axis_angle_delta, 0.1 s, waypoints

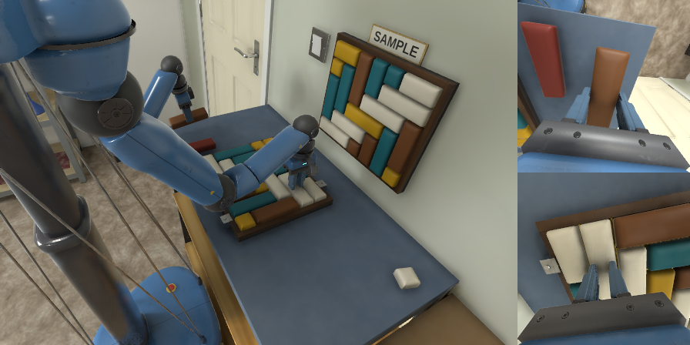R 561 -103 56, -1 0 -100, -100 -2 1, 22. L 343 396 101, 18 13 -98, 4 99 13, 48. Base. Camera 99 -677 741, 36 66 -66, 89 -45 4

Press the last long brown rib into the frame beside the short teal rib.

right position: 0.2 -0.6 1.4; rotation: 0.18 -0.53 -0.83 1.1
left position: 2.9 -4.1 0.0; rotation: -0.20 0.98 -0.03 2.7; gripper: 3.8
base: 0.0 0.0 0.0
